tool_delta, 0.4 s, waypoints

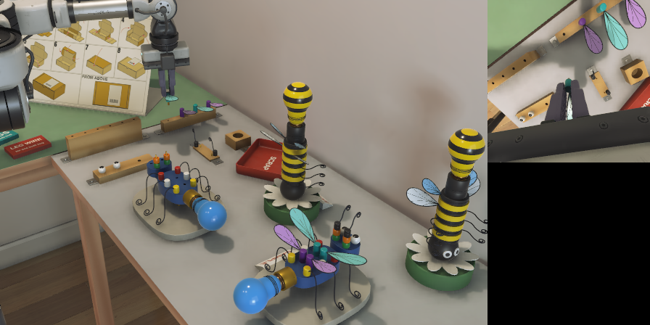R -191 580 1334, -1 100 6, 96 0 27, 10. Base. Camera 1493, 0 51 86, 100 0 0

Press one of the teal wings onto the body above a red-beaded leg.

R383482462497497561491 B500500500
